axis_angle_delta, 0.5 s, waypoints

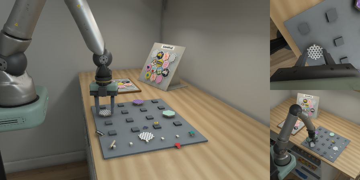R 386 -86 852, 0 0 -100, 95 -32 0, 51. Camera 264 -940 1230, 27 91 -32, 96 -29 0

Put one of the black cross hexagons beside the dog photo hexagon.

position: 0.3 0.5 1.8; gripper: 4.3
